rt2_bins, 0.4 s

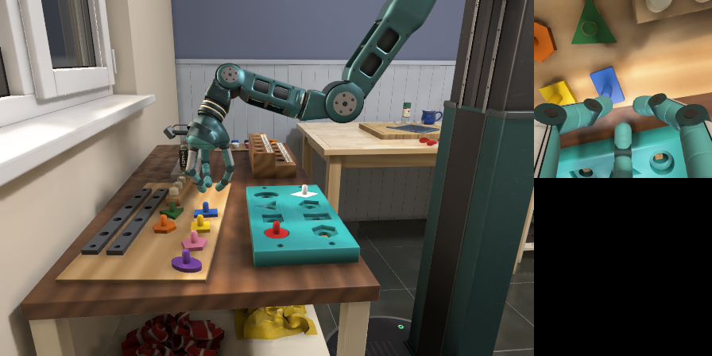R 562 9 877, 0 0 -100, -73 -69 0, 25, tips 0 -21 152, 18 10 152, -18 10 152. Base. Camera 517 827 1154, -10 -95 -31, -99 11 1

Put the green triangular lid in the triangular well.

0 181 134 124 128 130 102 212 128 128 128 128 128 128 128 128 128 128 128 128
